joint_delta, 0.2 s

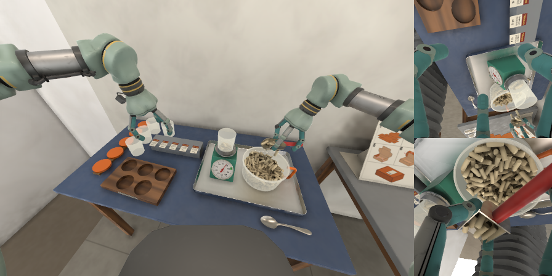R joints 101 53 -97 83 -96 98 -19, 545 -297 986, 2 36 -93, -95 -27 -12, 88, tips 0 -10 147, 66 42 145, -54 42 145. L joints 120 40 -107 99 -96 95 33, 514 183 1070, 11 -15 -98, 99 13 9, 96, tips 0 56 147, 48 -28 147, -49 -28 147. Torso joints 325. Base. Head 0 40. Camera 111 -2 1369, 76 0 -65, 0 -100 0

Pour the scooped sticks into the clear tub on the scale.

R504413510424519522478485t500522486i500489502m505479502 L500500500499500500500501t500500500i500500500m500500500 B500500500 E500500
